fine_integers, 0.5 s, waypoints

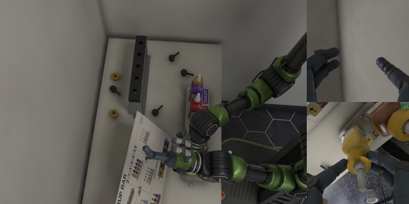R 361 184 198, -16 1 -99, -44 -89 7, 30, tips 0 -23 144, 12 22 146, -12 24 146. L 461 323 691, 45 12 88, 85 23 -47, 63, tips 0 41 146, 12 -40 147, -12 -40 146. Base. Camera 393 579 1548, 13 -39 -91, -96 -29 -1
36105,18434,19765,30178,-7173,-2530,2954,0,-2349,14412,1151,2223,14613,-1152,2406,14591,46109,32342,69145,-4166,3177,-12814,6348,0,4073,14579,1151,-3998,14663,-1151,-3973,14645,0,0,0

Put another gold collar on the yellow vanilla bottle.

36148,18431,19668,30147,-7437,-2438,3287,0,-2575,14445,1152,2441,14624,-1152,2673,14601,46166,32386,69122,-4183,3187,-12811,6345,0,4067,14584,1152,-3974,14664,-1151,-3939,14642,-15,-4,-1
